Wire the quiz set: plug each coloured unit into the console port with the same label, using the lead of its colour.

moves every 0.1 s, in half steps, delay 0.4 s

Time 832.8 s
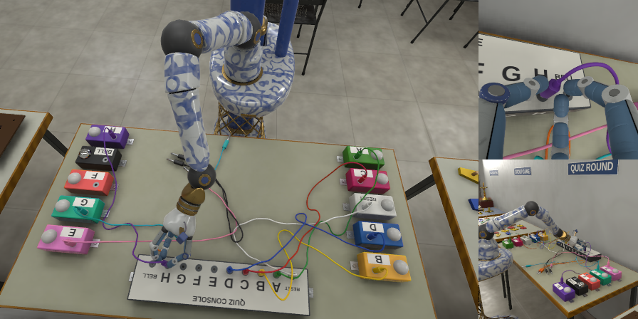C561 R452690279460557428413499548016t500479646i513508643m493508642e468601384

R502500496t500505500i497498501m502498501
R500500498502502500500t500506500i496497500m504498500
Rt500506500i496497500m504497500
R500502500t500506500i495497500m504497500
Rt500506500i495497500m499500500
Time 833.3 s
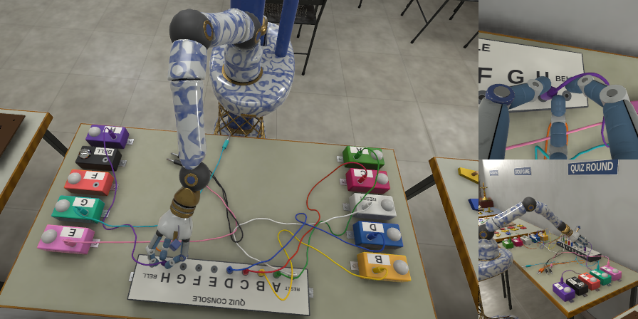C561 R452686278464567435412500548017t500482647i515509647m487507646e474595384

R500504498t500506500i495497500
R498508498t500507499i494496499
R498516500t500502499i493496499
R498526500t500505498i494496497m502496499
R498538498t500509496i490494494m508493496
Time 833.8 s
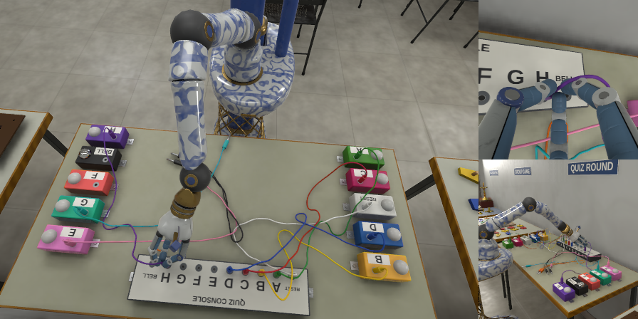C561 R452686278463567435413499549006t500490648i510506648m491507647e474596384

R498546498t500510495i489494493
R496546498t500510495i488493493m506491496
R496536500t500510495i487492492m506491495
R496536498t500511495i486492492m506490495
Rt500512494i485492491m506490495
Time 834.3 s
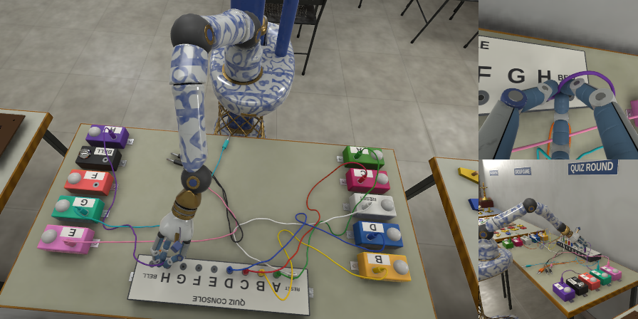C561 R453690278463566435413500549004t500492648i509505648m494509646e474597383

Rt500513494i483492491m506489495
Rt500514493i482491490m507488494
Ri481491489m508488493
R494530498t500513493i482491490m508491494
R494526498t500504496i492497494m500496497
R494520500t500491499i504504498m489502501
R494512500t500485500i510508500m484506503
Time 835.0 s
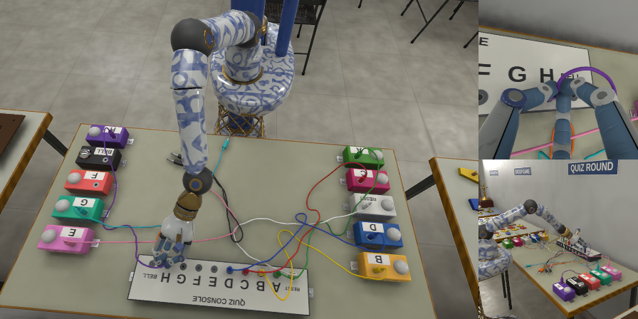C561 R453691278463566434413500549002t500492647i509504647m498509644e473600382

R496502502t500484501i511508501m482506504
R500492504t500487501m481505505
R506486514t500495500i504502500m491499501
R514484528t500501500i501500500m498498500
R523480548500498498500
R533476572502496490500i499500500m502499500
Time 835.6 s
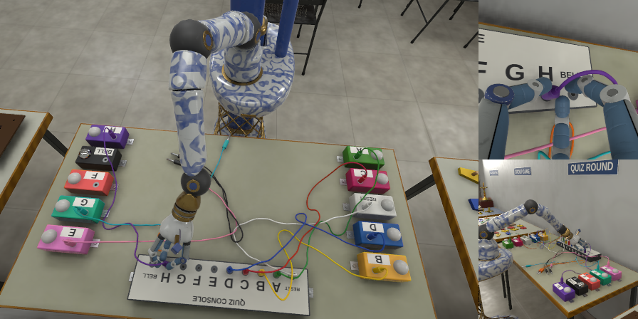C561 R452693278463567435413500549023t500480646i517510646m486513645e473599382

R539476589506492482500e481434564
R539480597508488474500
R533486592510484468500
R527492584510482464500
R523498576510480464500
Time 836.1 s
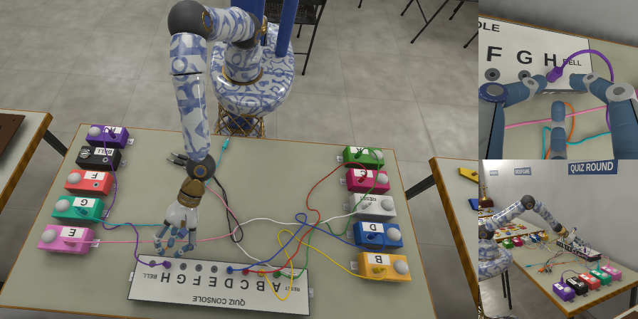C561 R457688288466568435412502548031t500477646i521512646m479512646e473590389

R519502570512480466500
R519502572512480466500
R523500580514478468500
R525500592518478474500
R531500596522480484500
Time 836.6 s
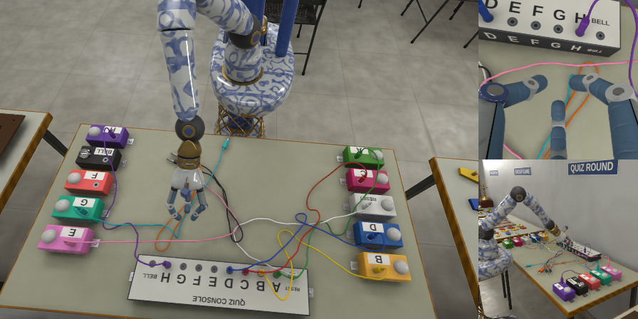C561 R466684311495578438410523536030t500477646i520512646m480512647e467576406

R535500598526484494500
R535500596530488504500
R535502594534494514500
R535510586534500520500
R533518578532502524500
